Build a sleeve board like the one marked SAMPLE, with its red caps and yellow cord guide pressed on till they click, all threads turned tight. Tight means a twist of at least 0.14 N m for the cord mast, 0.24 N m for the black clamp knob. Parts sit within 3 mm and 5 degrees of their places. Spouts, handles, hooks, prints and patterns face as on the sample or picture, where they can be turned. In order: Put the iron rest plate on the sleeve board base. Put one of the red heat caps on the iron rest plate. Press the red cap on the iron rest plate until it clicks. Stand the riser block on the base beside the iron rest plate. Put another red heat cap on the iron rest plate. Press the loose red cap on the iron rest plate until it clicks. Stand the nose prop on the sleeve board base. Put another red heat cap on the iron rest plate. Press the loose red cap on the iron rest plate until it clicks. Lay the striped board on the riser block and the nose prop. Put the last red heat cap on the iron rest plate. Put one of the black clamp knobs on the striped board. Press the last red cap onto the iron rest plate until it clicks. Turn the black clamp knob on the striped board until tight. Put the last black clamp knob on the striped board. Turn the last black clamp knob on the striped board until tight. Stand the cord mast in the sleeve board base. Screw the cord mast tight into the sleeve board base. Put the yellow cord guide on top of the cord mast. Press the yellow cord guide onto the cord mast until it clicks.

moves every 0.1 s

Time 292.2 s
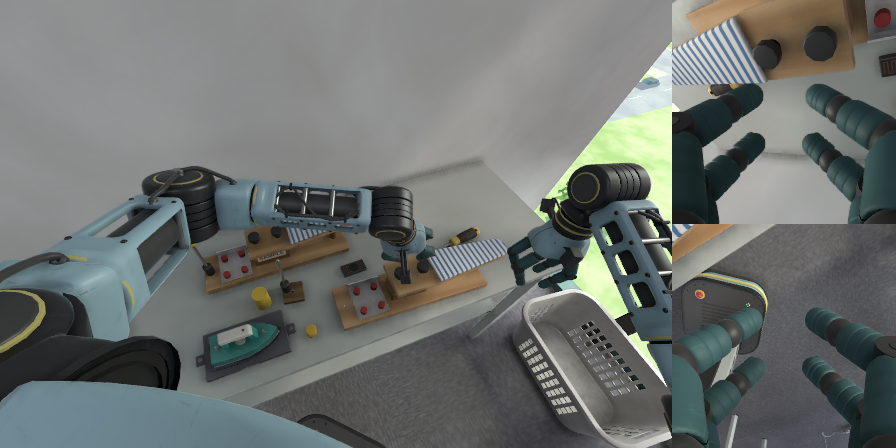C552 R596630322499600492599500486026t519479631i519521631m481521631r481479631e598590251 L540635339534589529406533509025t519521631i519479631m481479631r481521631e443580320 E523552

L498490498498473477500
L499490498497474476500
L498491498496474474500
L498493498495476473500
L498494499494477473500e483518484
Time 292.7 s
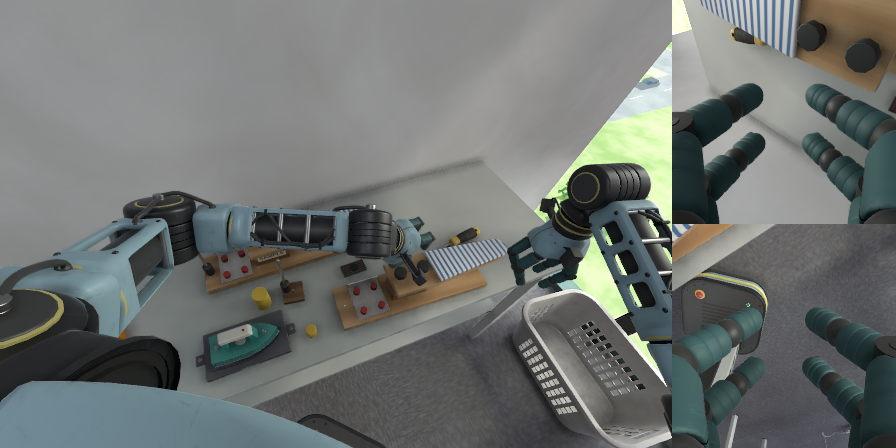C552 R596630322499600492599500486026t519479631i519521631m481521631r481479631e598590251 L539630339551574544431566469025t519521631i519479631m481479631r481521631e435588315 E523552

L499495499494479474500
L499496499494481475500
L499497498495485479500
L499498498496490485500
L499499499498495491500
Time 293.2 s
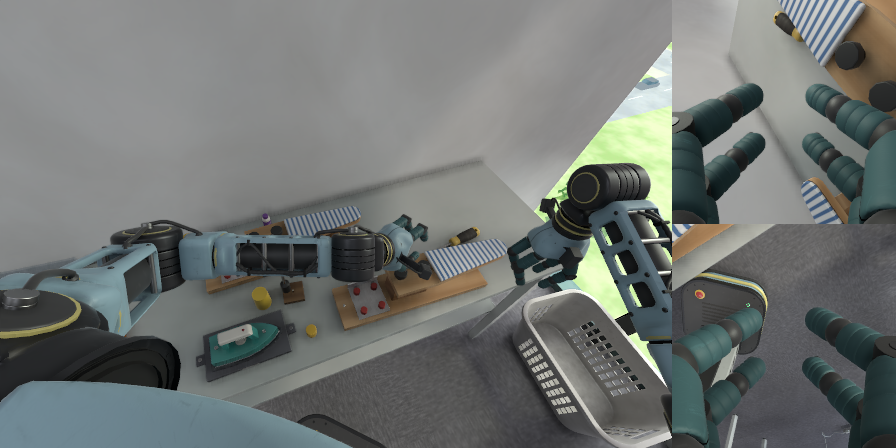C552 R596630322499600492599500486026t519479631i519521631m481521631r481479631e598590251 L539629339560560553465579450025t519521631i519479631m481479631r481521631e429596308 E523552

hold
hold
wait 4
L500499498
hold
hold
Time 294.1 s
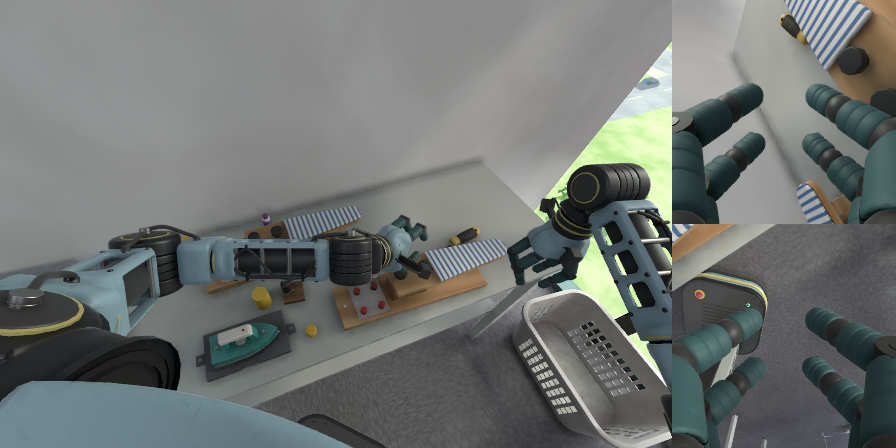C552 R596630322499600492599500486026t519479631i519521631m481521631r481479631e598590251 L540629339562557554471580448025t519521631i519479631m481479631r481521631e429597307 E523552

L500500499
hold
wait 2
B497506506
B492516518
B486527531
